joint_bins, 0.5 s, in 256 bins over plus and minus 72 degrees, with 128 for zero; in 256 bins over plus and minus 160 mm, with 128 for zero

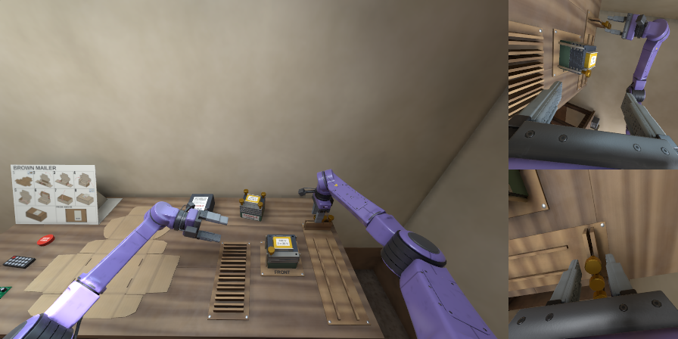R joints 70 39 111 50 40 105 -105, 636 -389 937, 0 0 -100, 99 -17 0, 40. L joints 53 33 126 75 100 85 -13, 552 40 1037, -16 -93 -35, -6 -34 94, 94. Torso joints 829. Base. Camera 138 -15 1565, 82 -13 -56, -16 -99 0

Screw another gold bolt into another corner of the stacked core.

129 128 128 128 127 131 125 0 128 128 128 128 128 128 128 255 128 128 128 128
